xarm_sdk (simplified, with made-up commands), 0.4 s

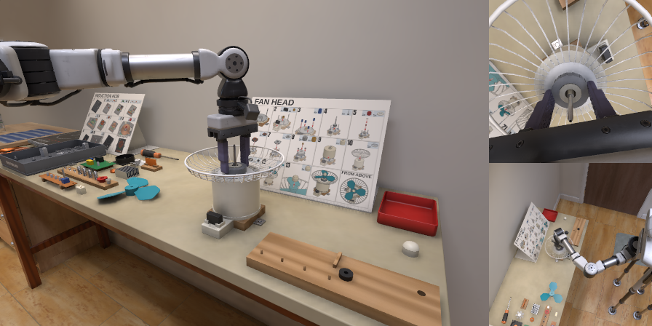R 798 24 938, 0 0 -100, -96 26 0, 50. Base. Camera 314 -320 1140, 79 52 -32, 54 -84 -3
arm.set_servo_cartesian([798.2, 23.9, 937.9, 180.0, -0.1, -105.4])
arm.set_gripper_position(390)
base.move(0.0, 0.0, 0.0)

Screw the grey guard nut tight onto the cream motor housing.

arm.set_servo_cartesian([798.1, 23.7, 935.9, 180.4, 0.1, -125.5])
arm.set_gripper_position(315)
base.move(0.1, -0.1, 0.0)
